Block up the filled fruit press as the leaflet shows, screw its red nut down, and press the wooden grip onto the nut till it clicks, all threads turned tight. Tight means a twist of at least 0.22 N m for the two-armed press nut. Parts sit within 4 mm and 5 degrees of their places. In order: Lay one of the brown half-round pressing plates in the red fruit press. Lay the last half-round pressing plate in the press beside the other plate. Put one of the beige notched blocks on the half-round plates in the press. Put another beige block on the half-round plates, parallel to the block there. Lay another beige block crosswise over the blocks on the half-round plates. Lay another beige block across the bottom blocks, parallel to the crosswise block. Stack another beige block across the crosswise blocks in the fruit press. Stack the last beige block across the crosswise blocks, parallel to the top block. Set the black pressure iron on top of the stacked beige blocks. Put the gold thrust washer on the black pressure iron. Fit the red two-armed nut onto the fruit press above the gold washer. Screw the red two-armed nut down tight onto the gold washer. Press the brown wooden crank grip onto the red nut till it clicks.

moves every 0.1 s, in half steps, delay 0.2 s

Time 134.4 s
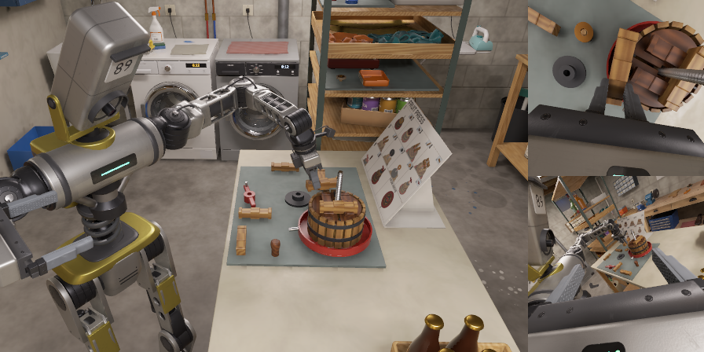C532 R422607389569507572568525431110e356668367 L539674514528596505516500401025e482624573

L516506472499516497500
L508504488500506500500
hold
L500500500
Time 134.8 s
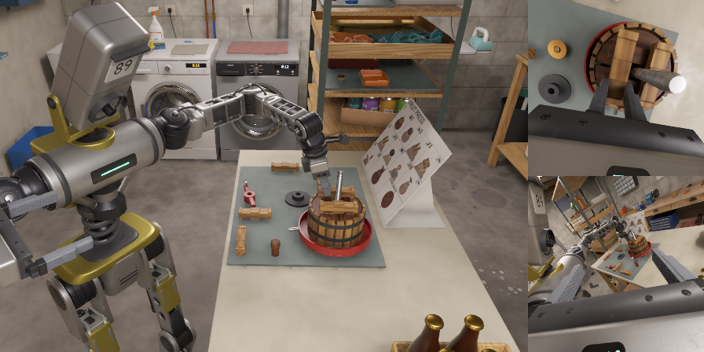C532 R422607389569507572568525431110e356668367 L545674505529596499497500400025e490628566

hold
hold
L500504500
L500506500
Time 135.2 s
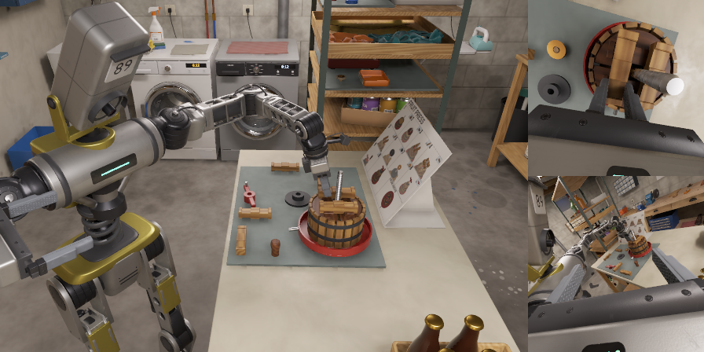C532 R422607389569507572568525431110e356668367 L545674505529596499497500400025e490628566

L500508500
L498510499
L498510499
L500508500
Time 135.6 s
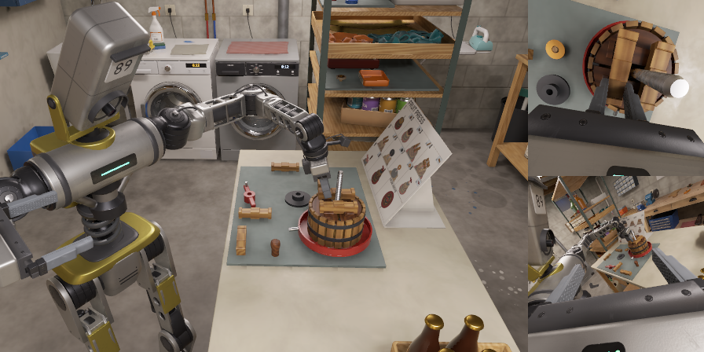C532 R422607389569507572568525431110e356668367 L545676505529596499497500400025e490628566

L500508500
hold
hold
hold
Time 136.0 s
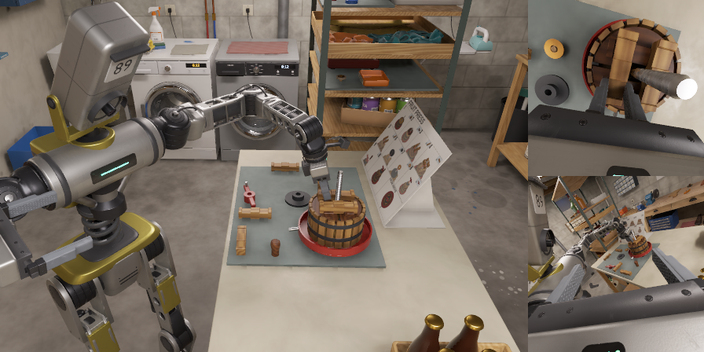C532 R421607389569507572568525431110e356668367 L545676505529596499497500400025e490628566

L500502500500500500512
hold
hold
hold
